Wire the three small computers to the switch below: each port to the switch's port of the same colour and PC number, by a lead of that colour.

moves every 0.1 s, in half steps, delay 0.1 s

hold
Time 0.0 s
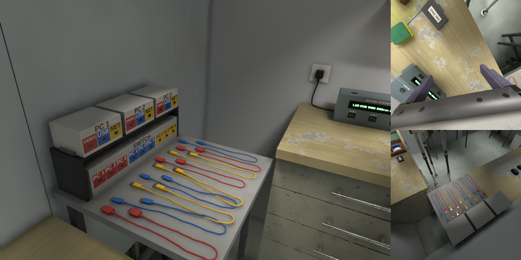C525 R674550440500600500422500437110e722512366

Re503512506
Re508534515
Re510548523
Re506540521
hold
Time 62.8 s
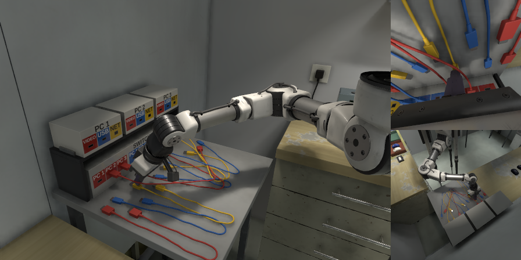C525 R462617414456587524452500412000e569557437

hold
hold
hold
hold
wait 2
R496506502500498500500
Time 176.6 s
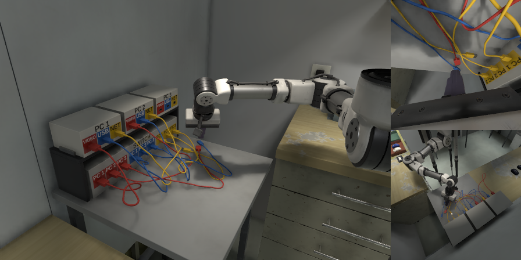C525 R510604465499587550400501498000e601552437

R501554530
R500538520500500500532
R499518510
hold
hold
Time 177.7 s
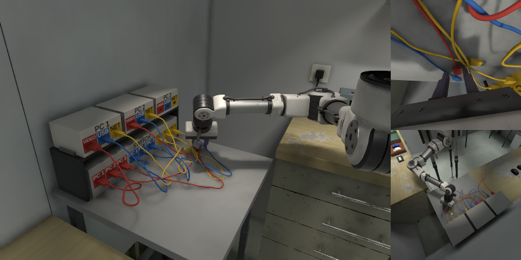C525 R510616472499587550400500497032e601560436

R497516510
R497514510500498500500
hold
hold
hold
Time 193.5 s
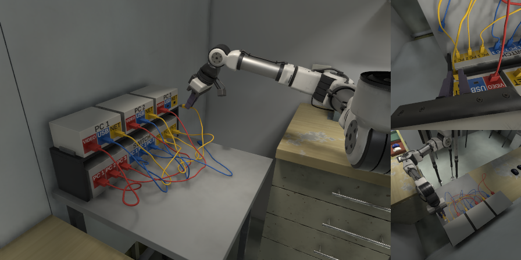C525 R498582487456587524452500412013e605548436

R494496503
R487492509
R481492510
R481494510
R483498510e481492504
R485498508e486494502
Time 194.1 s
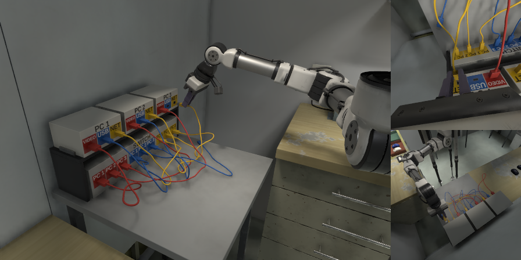C525 R495580489457587524452500412013e601547437

R487500509e488492503
R487502507e488498501
R487502507
R485502508502500502500
R485502510
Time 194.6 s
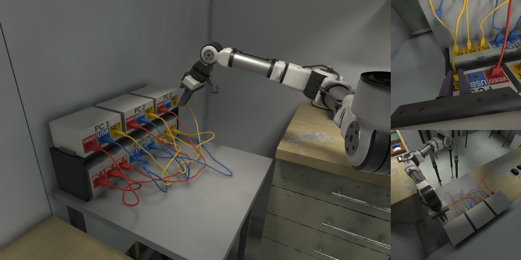C525 R492580491456587524452500412013e597545438

R483502510504500504500
R478504514
R476506514
R476506514503502506500
hold
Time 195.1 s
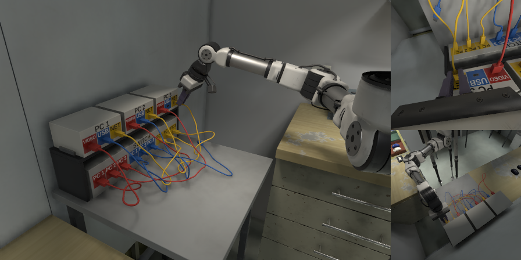C525 R490580492456587524453500412013e595546438

hold
R483506512504500504500
R489504509502500502500
R493504505
R498502502502500502500
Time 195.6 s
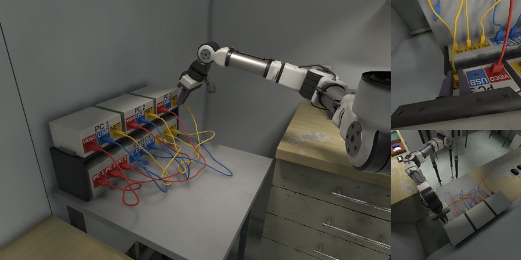C525 R490580492457587524452500412013e594546438

R502502500
hold
R500502500500500500500
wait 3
R498502502
R496502504500500500512
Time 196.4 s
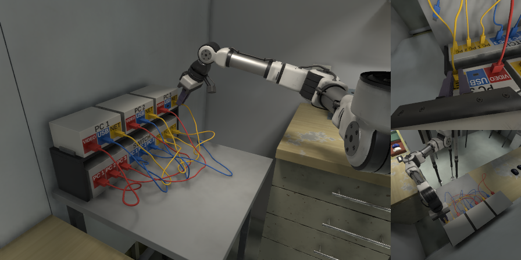C525 R490580492456586524452500412013e595546438

R494502503
hold
hold
hold
hold
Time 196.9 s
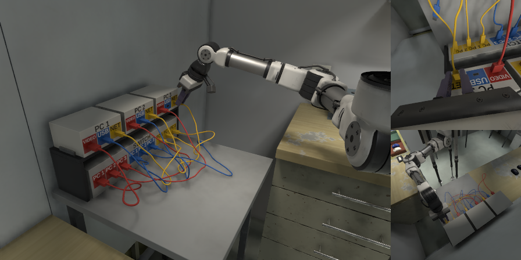C525 R489580492456587524452500412020e595546438

R502496500
R511490495
R519480490
R535468478500500500503e537480494
R548460467500504500500e553476490
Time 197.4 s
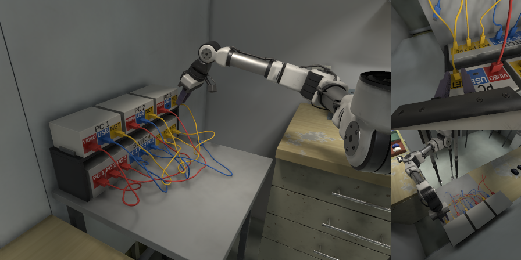C525 R491578491456586524452500412025e596546438

R555470460500516500500e560476486
R551484455500528500500
R548498451500536498500
R546498447500538500500
R548502445498538500500
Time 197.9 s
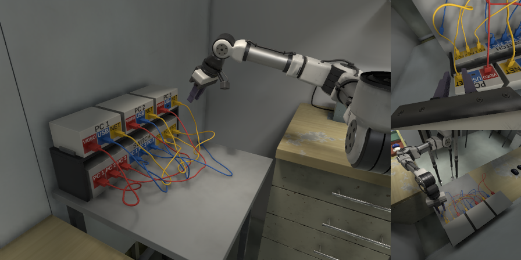C525 R503572481461586532438501422028e611540434

R550502447498538500500e538482484
R548500447500536500500e534476484
R548500447500536500500e528480485
R546504451498536500500e521488488
R539506458498532500500e513488491
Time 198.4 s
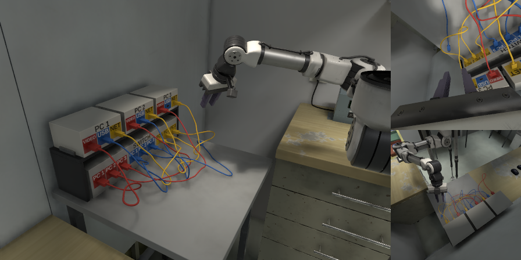C525 R516573467473586543416501446028e621536430

R523512476500520500500
R509516493500508498500
R502514502
R500506502498500500500
hold
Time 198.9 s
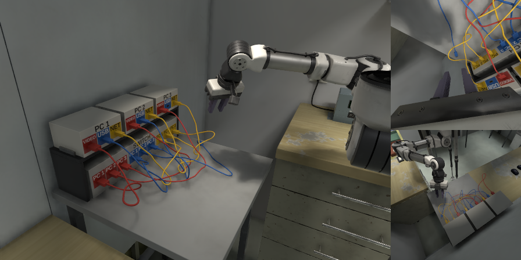C525 R522576462481586546408501460028e623536429

hold
R500500500500500500472
hold
hold
hold
hold
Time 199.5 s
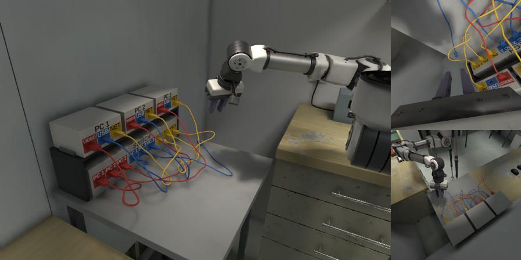C525 R522576462480587546408500460015e623536429

hold
hold
hold
R498506502
R493516505
R488536515
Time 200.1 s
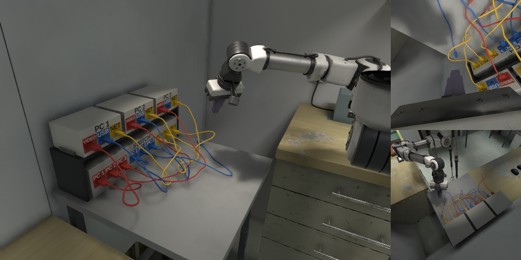C525 R521577462480587546408500460000e623536429

R485556527e485524508
R482574536e483534510
R482580540e479540512
R481584542
R483586544
